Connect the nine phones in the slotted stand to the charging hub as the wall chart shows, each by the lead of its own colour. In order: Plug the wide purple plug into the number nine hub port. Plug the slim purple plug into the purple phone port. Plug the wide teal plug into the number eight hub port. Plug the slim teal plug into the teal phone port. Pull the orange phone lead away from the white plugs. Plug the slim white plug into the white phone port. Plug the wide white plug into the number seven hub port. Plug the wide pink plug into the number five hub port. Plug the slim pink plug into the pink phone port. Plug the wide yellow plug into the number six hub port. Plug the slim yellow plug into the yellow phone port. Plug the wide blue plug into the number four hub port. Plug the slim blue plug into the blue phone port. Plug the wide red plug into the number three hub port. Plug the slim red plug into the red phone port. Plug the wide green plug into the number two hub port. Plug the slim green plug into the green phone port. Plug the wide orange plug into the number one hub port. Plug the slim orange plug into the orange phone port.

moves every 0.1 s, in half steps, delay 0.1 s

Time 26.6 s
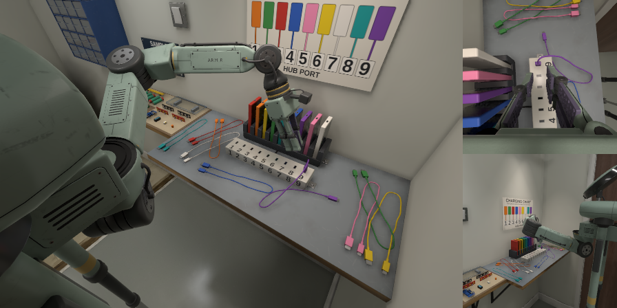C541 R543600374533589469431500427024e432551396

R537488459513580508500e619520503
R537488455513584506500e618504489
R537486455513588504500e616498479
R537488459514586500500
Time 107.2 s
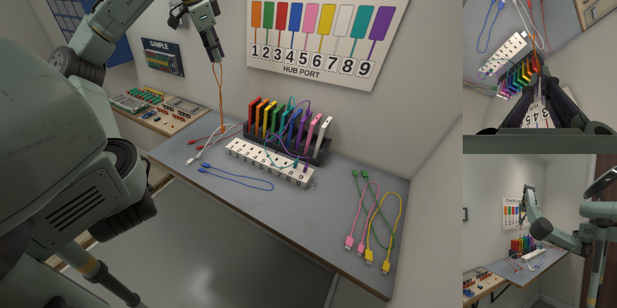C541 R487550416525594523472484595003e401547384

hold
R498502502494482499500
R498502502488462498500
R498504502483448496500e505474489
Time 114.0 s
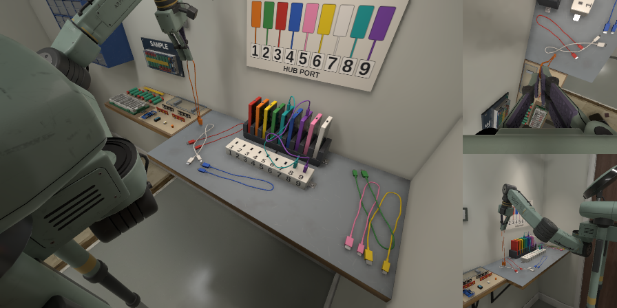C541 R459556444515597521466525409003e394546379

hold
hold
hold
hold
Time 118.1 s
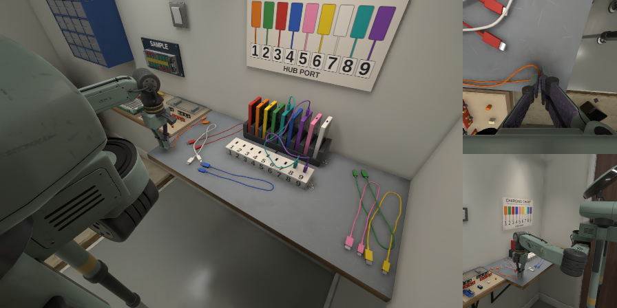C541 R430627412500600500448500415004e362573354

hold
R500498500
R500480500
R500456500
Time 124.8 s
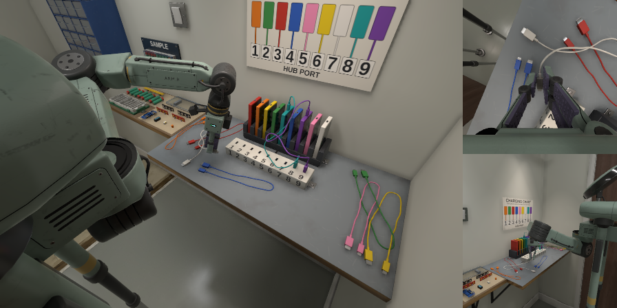C541 R478617392473596502508500600012e402550386

R559490472496420519500e587506535
R557492473494422519500e577498522
R557490473492426517500e564490512
R553492475492432513500
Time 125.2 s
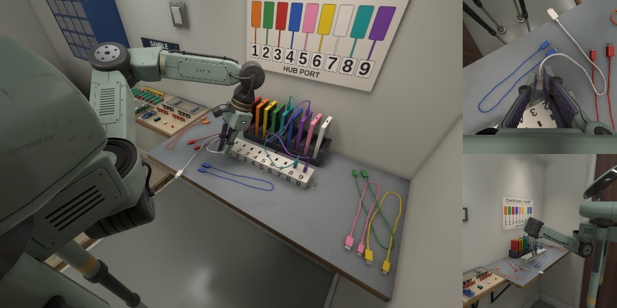C541 R491614385464591480452500588012e421548392

R546496480491442511500e532518514
R537510489493456507500e519542520
R528526500495472505500
R519530506496486502500
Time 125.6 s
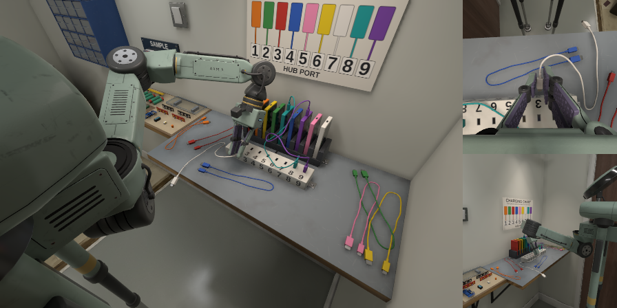C541 R500615382469587462422500563012e430551395

R513526508
R512512513500498498500
R510496517
R510486517
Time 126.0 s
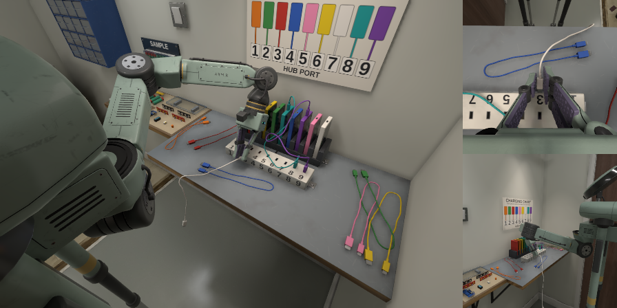C541 R503619384470586459419500559012e432556397

R512484515
R512488517
R512490517
hold
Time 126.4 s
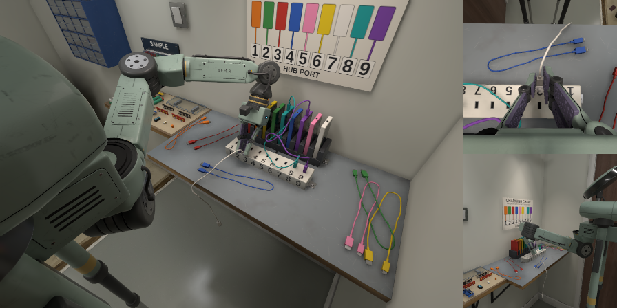C541 R506616388470586459420500559012e435556398

R502498504502500500490
hold
hold
hold
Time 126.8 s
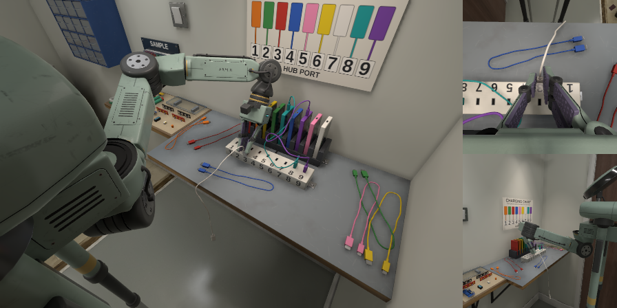C541 R506616388470587460420500559012e436556398

hold
hold
hold
hold
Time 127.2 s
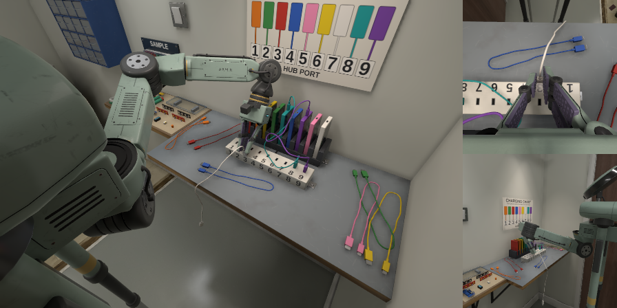C541 R506616388470587460420500559011e436556398

hold
hold
hold
hold
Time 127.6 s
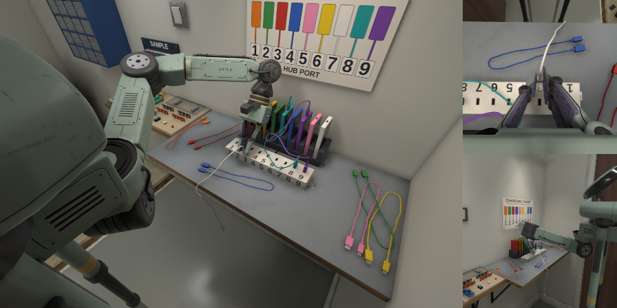C541 R506616388470587460420500559011e436556398

hold
hold
hold
hold
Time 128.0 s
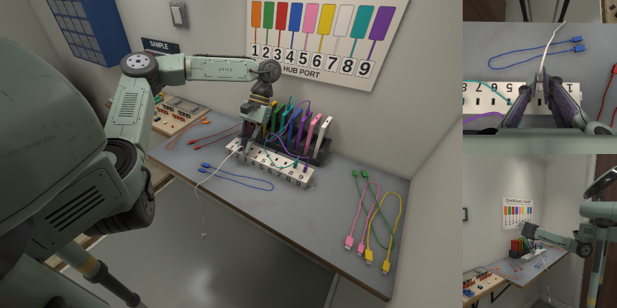C541 R506616388470587460420500559011e436556398

hold
hold
hold
hold
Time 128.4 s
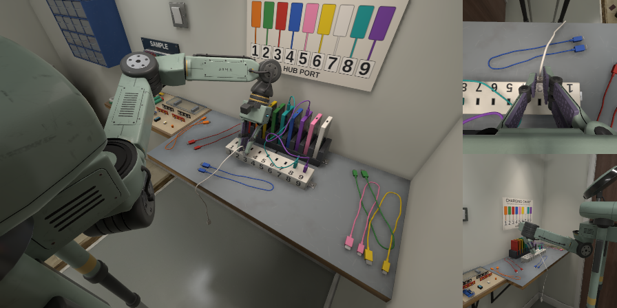C541 R506616388470587460420500559011e436556398

hold
R500478500500498500500
R502454498500492500500e495474491
R507430495498476500500e492460485
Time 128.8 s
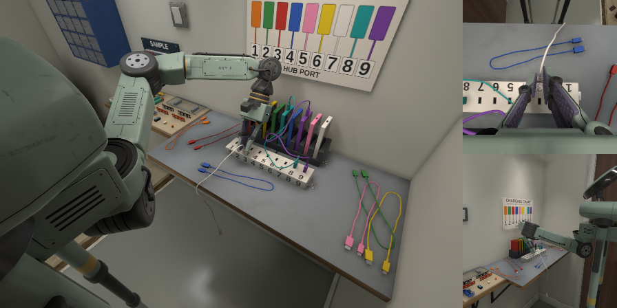C541 R506613388471587459419500558011e436555397

R521420489496458502500e491476491
R546416480494448503500e504502501
R567416469494444501500e515514506
R578418464494442501500e523516507
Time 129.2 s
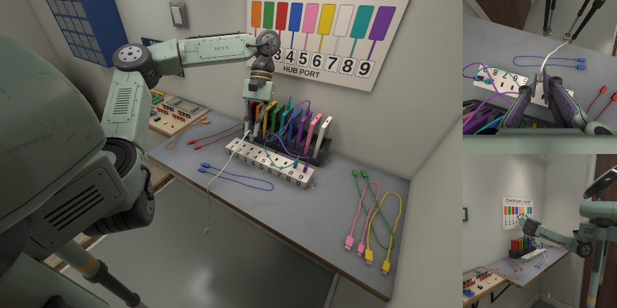C541 R513595385484585451405500530011e435550396

R584420463494440501500e527518509
R591424470494438499500e531518508
R594430482492438497500e535518508
R600434495492436497500e541508503
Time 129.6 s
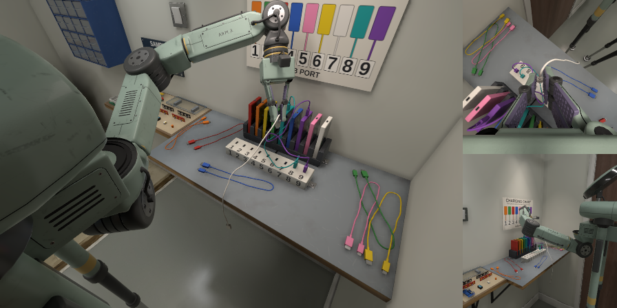C541 R531578379507584446401500487011e441553397

R604444511494434497500e544506500
R606456525496436497500e544502496
R605466535495440495500e548504496
R594480539497448494500e540500495
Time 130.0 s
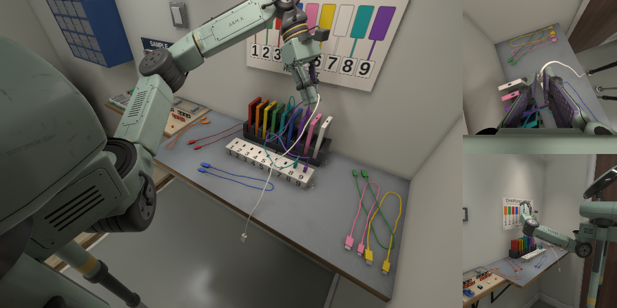C541 R553567382532581451417499444011e450554397

R581494538498454496500
R562520530499466496500
R545546523501476496500
R529564519502486498500
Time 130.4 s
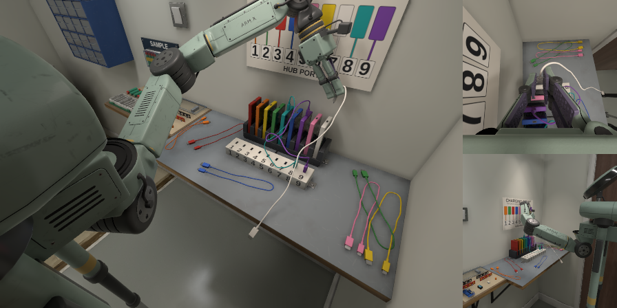C541 R569568388547579461437500422011e458554396

R514568512500494498500
R505554509e491524509
R503534506
R502518502
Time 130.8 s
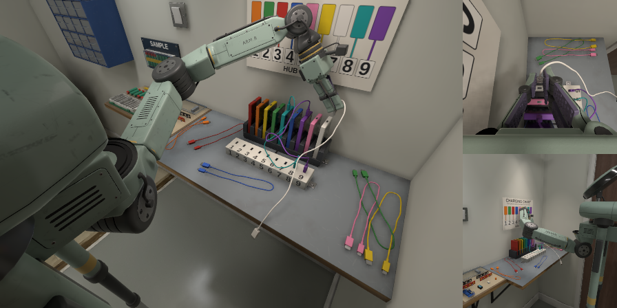C541 R572580391550579463440500420011e457560398

hold
hold
hold
hold
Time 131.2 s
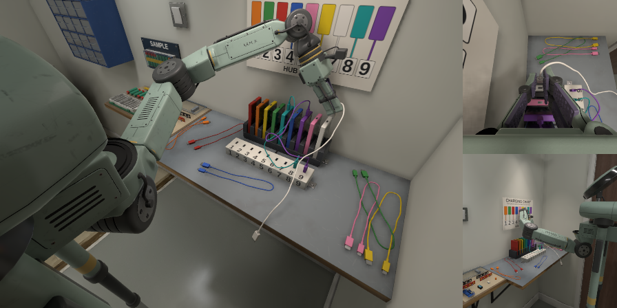C541 R572581391550579463440500420011e457561398

hold
hold
hold
hold
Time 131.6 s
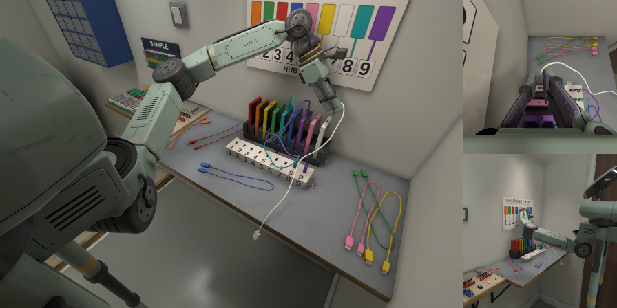C541 R572581391550579463440500420011e457561398

hold
R498500500
R494502503
R491504505
R491504507
R493504505500500502500
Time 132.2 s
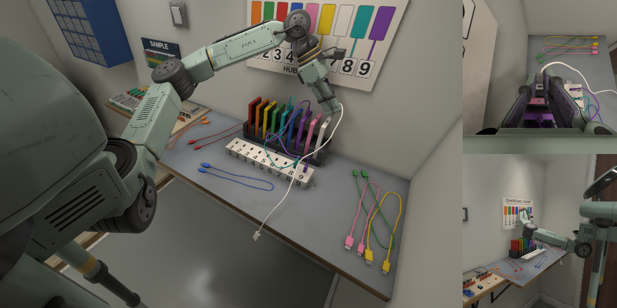C541 R571582392550579463440500420011e456561398

R495506505
R494508503
R496508502
R498508502
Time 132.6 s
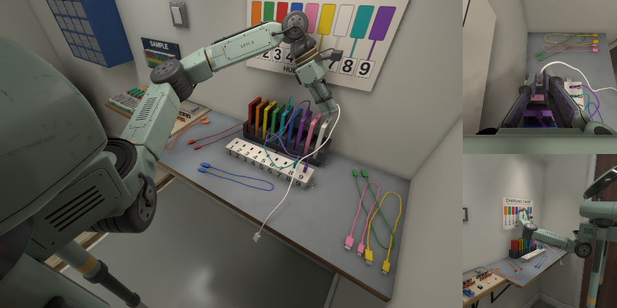C541 R569583393549579463440500420011e454562399

R500508500
R500510500
R500510500
R500510500
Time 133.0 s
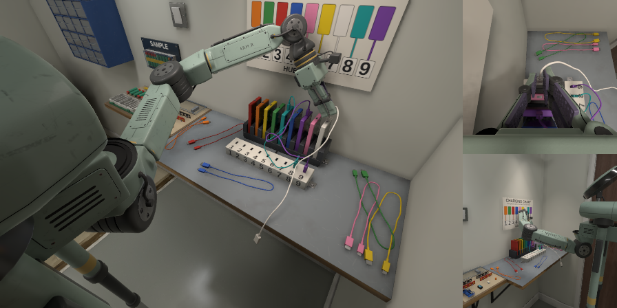C541 R569585393549579463440500420011e454563399

R500512500
R500516500
R500518500
R500520500
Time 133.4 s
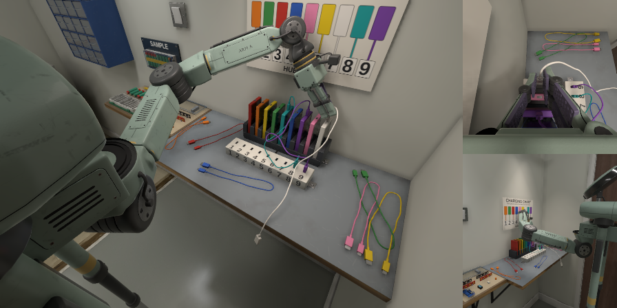C541 R569586393550579463440500420011e454564399

R500518500500500502500
hold
hold
hold
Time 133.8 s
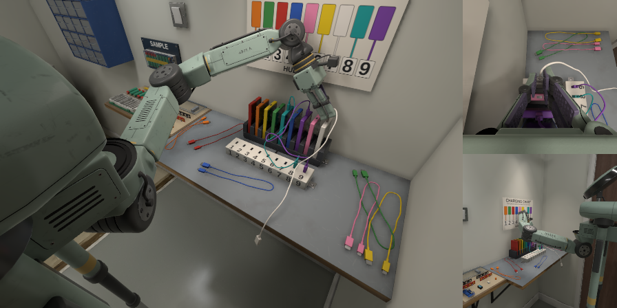C541 R569587393550578463440501420011e453564400

R502506500
R502504500500500502510
R500502500500500502509
hold
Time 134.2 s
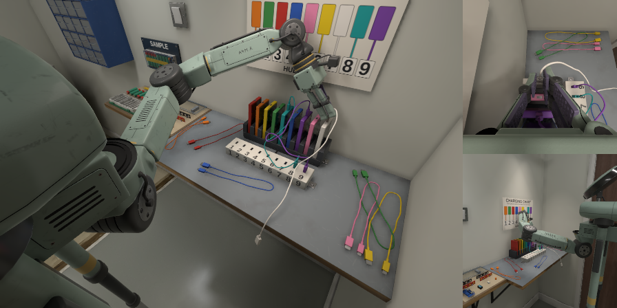C541 R569587393550579463441500420015e454564399

R500498500
R498496502
R485484512
R470468520
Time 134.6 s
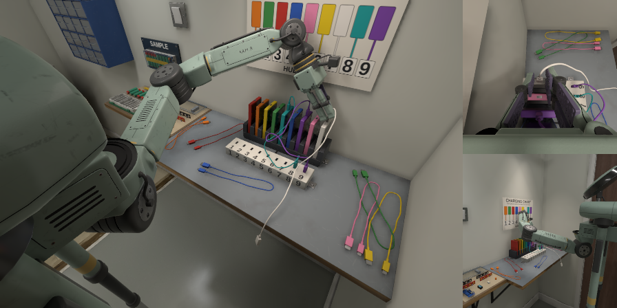C541 R569587393549579463440500420021e454564399

R462454521505500507500e485462492
R462446517510500515500e496442484
R464446503515504520500
R464452488519510524500
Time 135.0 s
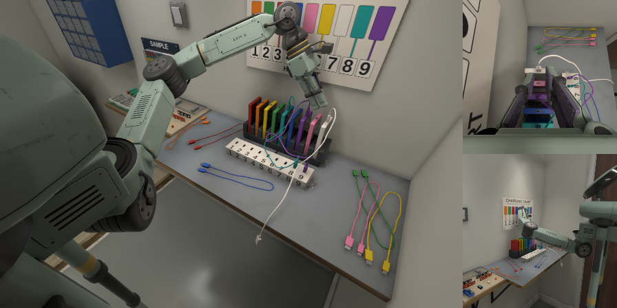C541 R562578397546582466441500420021e451557398

R463468462517520520500
R460488439512534515500
R451502415511548511500e493486495
R445512398513556510500e489488495
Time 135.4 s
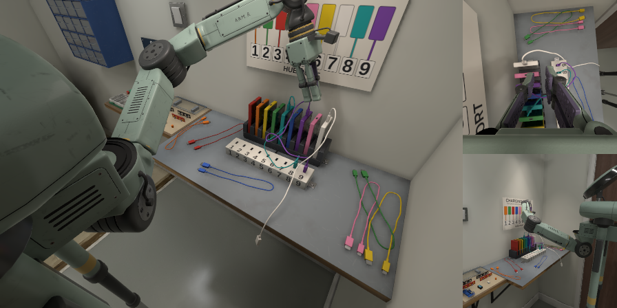C541 R554571390529591471429500429021e453548395

R444526394515560510500e494496499
R449544396515562510500e502508504
R453564403515562508500e507516507
R458576409515562506519e511522509
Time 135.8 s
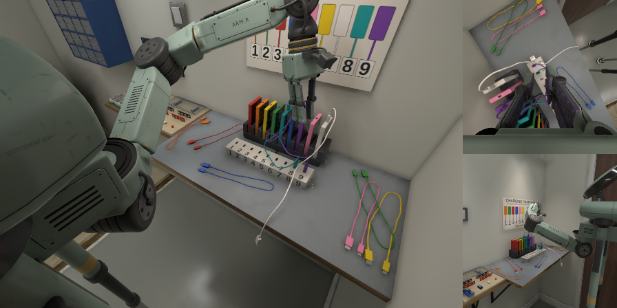C541 R542576368511596474407501465021e451547394

R461580416514560502500e515526508
R461584416516560500500
R461584418516558500500
R464582420514556498500
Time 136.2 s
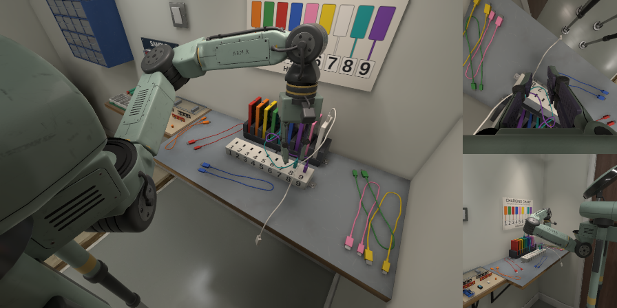C541 R533593350499599484400501509032e454552396

R469576427512552497500
R472568437512546497500e530516500
R478560452509538495500e524512499
R486550468507532495500e520514499
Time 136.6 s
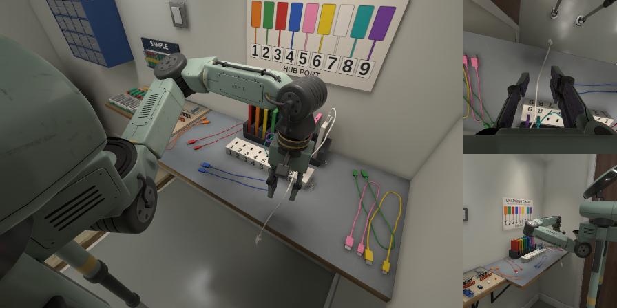C541 R526610334497600496411500546040e461557396

R492538483504522498500e514514500
R497526492502514498500
R498514496
R500504498500502500500
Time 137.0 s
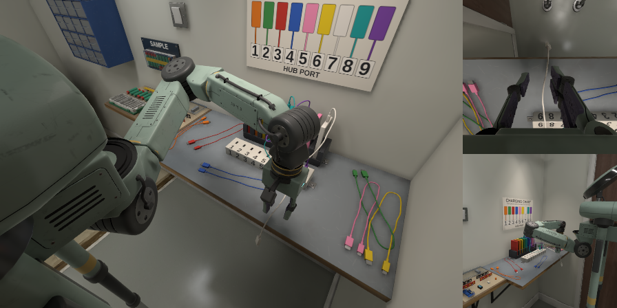C541 R524619329500600500421500561040e464560396

hold
hold
hold
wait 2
R493516509500504500472
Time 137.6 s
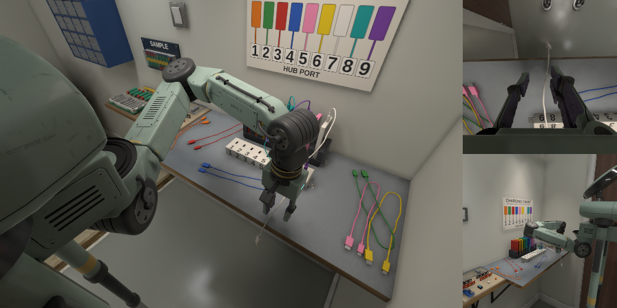C541 R524619329500600500422500562040e464560396

R488532514500508500500
R486538516500508500500
R487536512500508500500
R491534509500506500500
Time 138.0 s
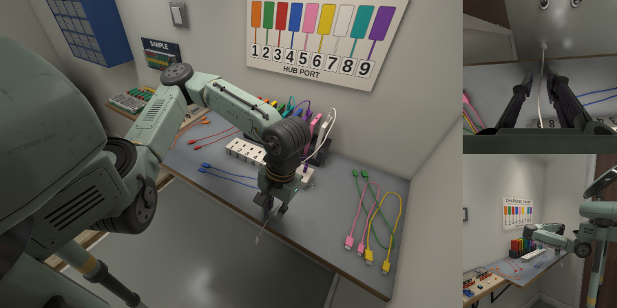C541 R522626332500600500425500566022e461564398

R495528505
hold
R500504500
R500504500500500500494
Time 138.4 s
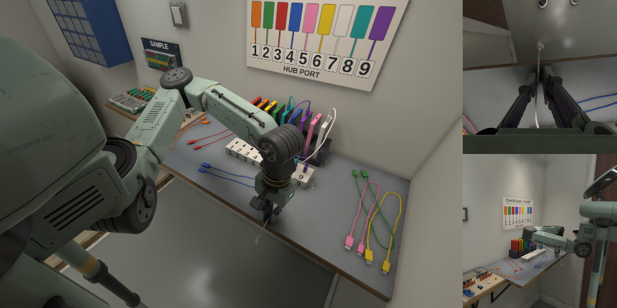C541 R521630333500600500426500568012e460567399

hold
hold
hold
hold
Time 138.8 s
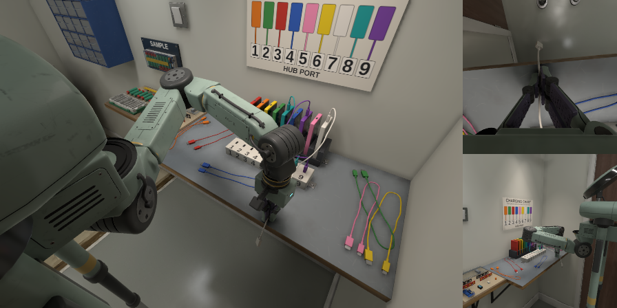C541 R521630333500600500426500568002e460567399

hold
hold
hold
R500478500
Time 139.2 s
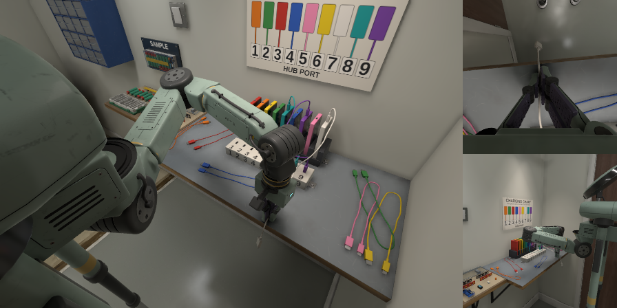C541 R521630333500600500426500568002e460567399

R500452500
R502434500e493466495
R502430500e495462493
R500426500e497464490
